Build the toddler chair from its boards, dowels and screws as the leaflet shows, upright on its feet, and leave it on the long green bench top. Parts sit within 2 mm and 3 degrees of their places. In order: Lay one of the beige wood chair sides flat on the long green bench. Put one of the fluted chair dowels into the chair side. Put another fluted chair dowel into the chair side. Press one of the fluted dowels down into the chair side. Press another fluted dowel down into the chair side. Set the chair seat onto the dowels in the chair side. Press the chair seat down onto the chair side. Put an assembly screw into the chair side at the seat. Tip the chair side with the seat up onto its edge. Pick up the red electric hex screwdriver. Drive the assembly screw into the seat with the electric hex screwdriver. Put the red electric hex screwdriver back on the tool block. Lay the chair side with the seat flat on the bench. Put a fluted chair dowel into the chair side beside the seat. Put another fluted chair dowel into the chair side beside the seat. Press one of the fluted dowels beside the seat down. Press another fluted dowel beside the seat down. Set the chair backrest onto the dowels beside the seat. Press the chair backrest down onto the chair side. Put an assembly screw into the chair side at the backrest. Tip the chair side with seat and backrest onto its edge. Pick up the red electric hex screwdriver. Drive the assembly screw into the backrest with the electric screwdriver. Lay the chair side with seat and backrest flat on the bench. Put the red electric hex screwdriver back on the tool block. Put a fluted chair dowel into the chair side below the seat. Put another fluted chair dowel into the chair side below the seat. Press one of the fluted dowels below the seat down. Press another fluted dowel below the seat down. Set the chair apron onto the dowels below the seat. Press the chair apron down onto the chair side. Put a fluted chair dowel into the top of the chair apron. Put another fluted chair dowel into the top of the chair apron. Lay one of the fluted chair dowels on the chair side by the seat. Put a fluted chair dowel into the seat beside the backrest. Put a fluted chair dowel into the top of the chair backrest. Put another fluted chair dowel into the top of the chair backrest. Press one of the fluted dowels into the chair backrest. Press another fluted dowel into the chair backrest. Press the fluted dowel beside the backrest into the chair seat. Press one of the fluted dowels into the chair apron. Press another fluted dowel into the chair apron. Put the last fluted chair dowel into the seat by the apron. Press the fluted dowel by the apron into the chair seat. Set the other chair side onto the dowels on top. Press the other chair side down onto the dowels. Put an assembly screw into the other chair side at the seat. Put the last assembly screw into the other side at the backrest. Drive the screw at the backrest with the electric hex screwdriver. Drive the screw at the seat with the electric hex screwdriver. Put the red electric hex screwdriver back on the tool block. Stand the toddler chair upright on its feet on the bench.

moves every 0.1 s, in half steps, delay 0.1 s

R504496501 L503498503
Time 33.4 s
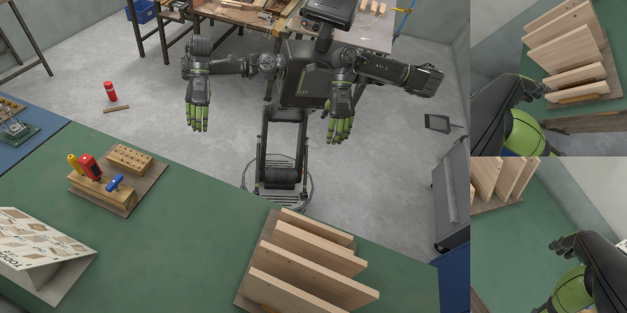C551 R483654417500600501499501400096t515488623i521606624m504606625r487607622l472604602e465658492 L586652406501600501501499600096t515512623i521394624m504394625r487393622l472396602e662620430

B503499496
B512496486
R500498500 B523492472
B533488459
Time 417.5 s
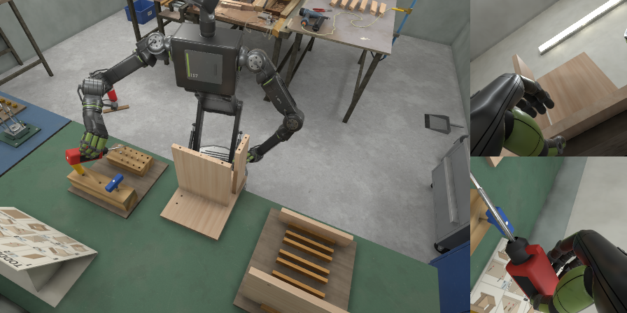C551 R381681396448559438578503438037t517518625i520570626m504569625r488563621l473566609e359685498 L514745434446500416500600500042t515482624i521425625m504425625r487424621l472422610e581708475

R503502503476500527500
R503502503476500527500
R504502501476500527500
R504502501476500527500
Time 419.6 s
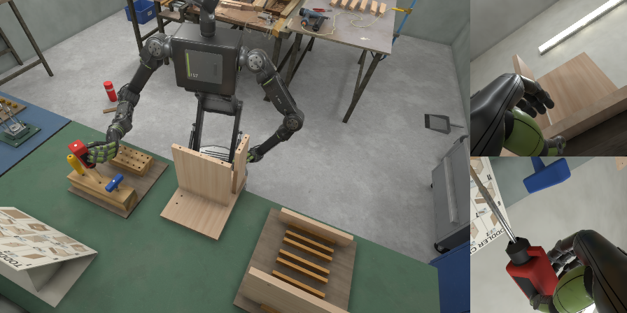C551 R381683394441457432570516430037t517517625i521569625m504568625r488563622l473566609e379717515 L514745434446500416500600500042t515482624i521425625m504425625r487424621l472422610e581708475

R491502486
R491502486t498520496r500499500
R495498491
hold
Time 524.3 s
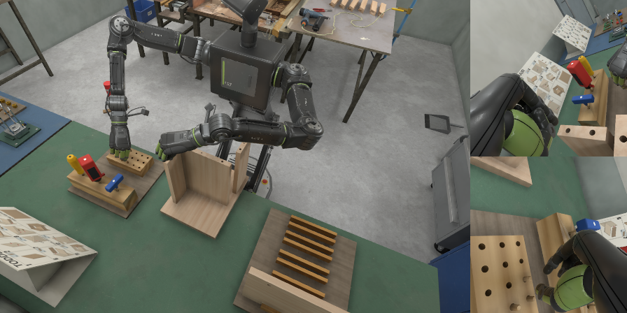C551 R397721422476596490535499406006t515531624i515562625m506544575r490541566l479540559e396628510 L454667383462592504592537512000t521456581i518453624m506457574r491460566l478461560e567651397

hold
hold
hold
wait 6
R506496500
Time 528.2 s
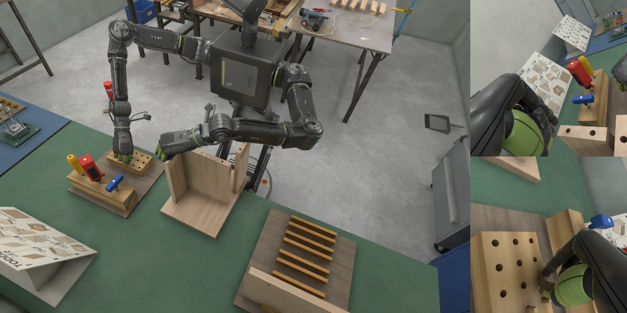C551 R397728423476596490535499406000t515537624i516556626m506544571r490540563l479540556e397629505 L454667383462592504592537512000t521456581i518453624m506457574r491460566l478461560e567651397

Rm500500497r500501497l500501498
hold
Rm500500498l500501499
hold
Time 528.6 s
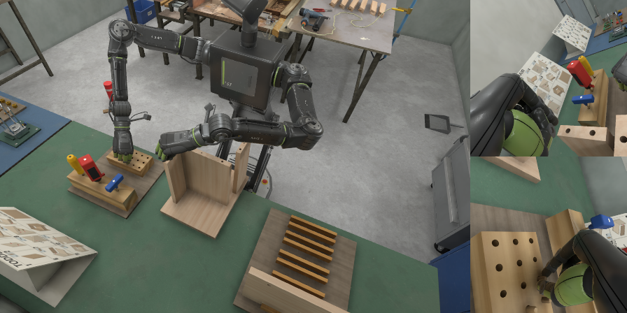C551 R397728423476596490535499406000t515537624i516556626m506544568r490541560l479541554e397629505 L454667384462592504592537512000t521456581i518453624m506457574r491460566l478461560e567651397

hold
hold
R504494501e502498494
R504488501e503496499
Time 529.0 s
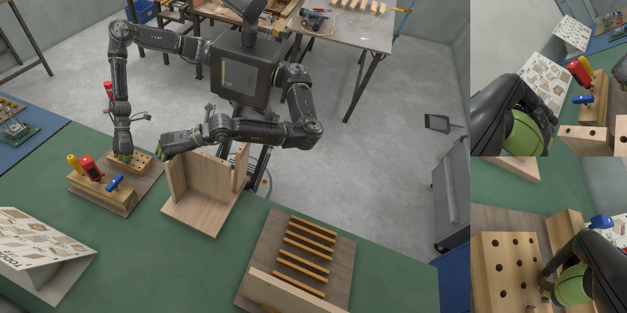C551 R397728423476597490535499406000t515537624i516556626m506544567r490541559l478541554e397629505 L454667384462592504592537512000t521456581i518453624m506457574r491460566l478461560e567651397

R504486501e502496501
hold
hold
hold
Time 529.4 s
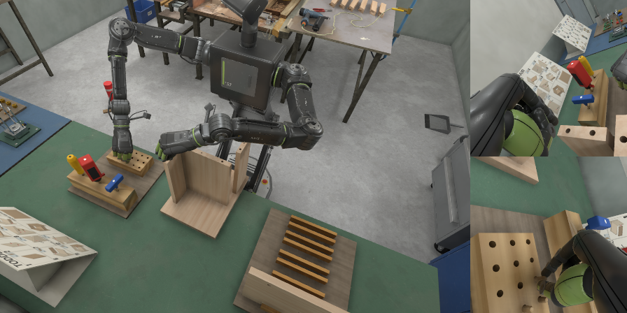C551 R397726423476597490535499406000t515537624i516556626m506544567r490541559l478541554e397628505 L454667384462592504592537512000t521456581i518453624m506457574r491460566l478461560e567651397

Rt500508498i501492497m500500499
Rt501510497i502490496m500501498r499501498l500500499e505492487
Ri502489496m500500497l500501498e511484478
Rm500500497r500501498e513482477
Rt501511496m500500498r500501498
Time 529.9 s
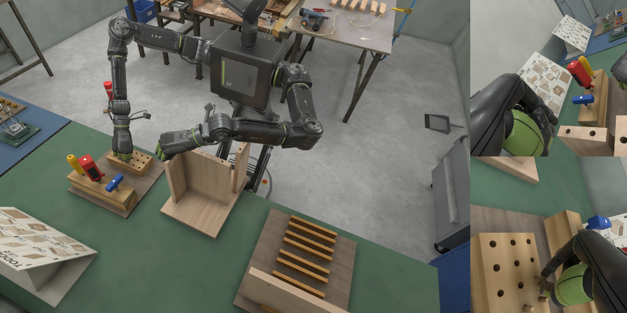C551 R397726423476597490535499406000t515537625i516555625m506545565r490542558l478541553e398626504 L454667384462592504592537512000t521456581i518453624m506457574r491460566l478461560e567651397

R504498501l500500499
R504486501 L526496504501494496500
R504466501e500490517 L568494508502482490500e559472502
R497446501498502499500e495488533 L600492510501474487500e585464508
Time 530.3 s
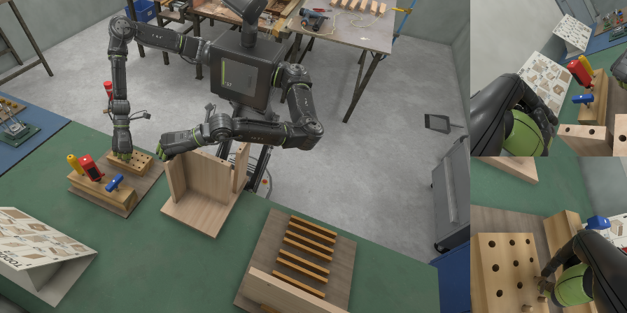C551 R397726423476596490535499406000t515538624i516555625m506545563r490543556l478542551e399625503 L456667384463593504592536514000t521456581i518453624m506457574r491460566l478461560e569650397

R487432506494506500500e493492551 L610492510502470486500e588468512
R467422506489512500500 L608494509502470484500e579476517
R449418508485516500500 L604494509502472484500e574476521
R439414508482518501500 L602494509502472484500
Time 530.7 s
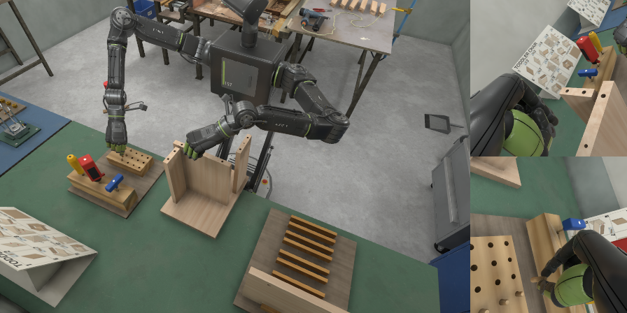C551 R394714423476596488532496405000t515538624i516555625m506545563r490543556l478542551e398622513 L476667385471596498591528531000t521456581i518453624m506457574r491460566l478461560e588643400

R436414509482520501500 L603496507502470484500
R437412511481520499500 L605498508504470484500
R440412515482520497500 L607500506504472484500
R442412520480520496500 L607504508502472484500
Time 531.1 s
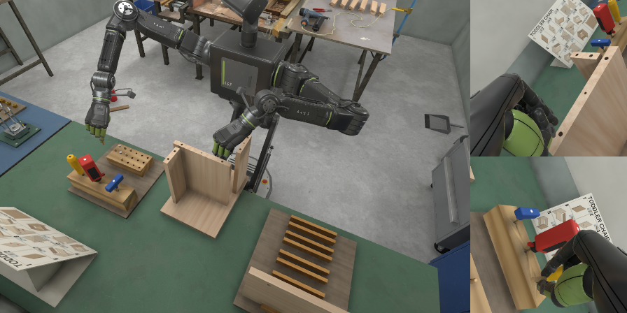C551 R379694425473594477517482403000t515538624i516555625m506545563r490543556l478542551e397622527 L501666386484599494583516553000t521456581i518453624m506457574r491460566l478461560e604640406

R445412525478518496500 L605510508502472484500
R446412532475518492500 L603518507502474484500
R447412535474518490500t502510497 L603524507502474484500e556508542
R450416538473518487500 L603528507502474484500e555510546
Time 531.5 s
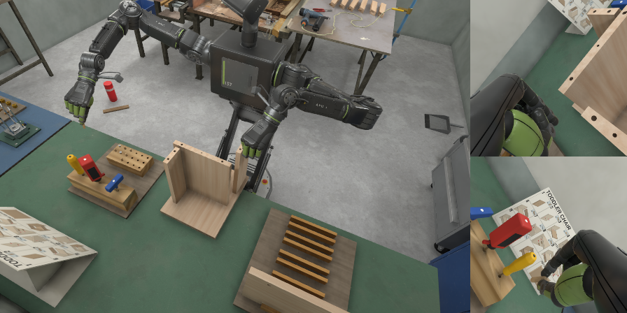C551 R367674430474590466503465406000t515538624i516555625m506545563r490543556l478542551e397628541 L524669388497600493571507570000t521456581i518453624m506457574r491460566l478461560e617642414

R456422540472516484500e503546546 L601530506503474486500
R463430539473514483500e500556537 L578524505503480488500
R471438536471510480500e498572527 L540510503
R480454524472506478500e492592510
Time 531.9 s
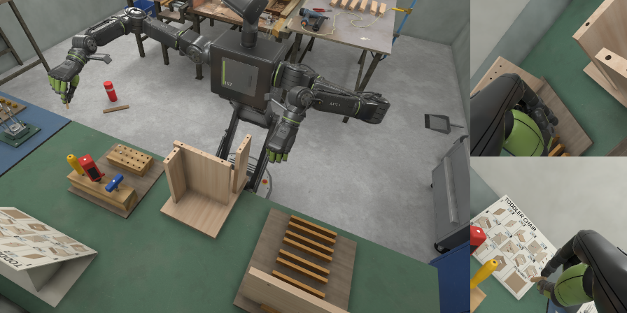C551 R357657438479584450487447416000t515537624i516555625m506545563r490543556l478542551e397639551 L544675389507600495558500582000t521456581i518453624m506457574r491460566l478461560e629645424

R491466512473500476500e492594493
R503476497477494476500e492570482
R519488480481490477500e493546475
R533488466485486479500e491540464
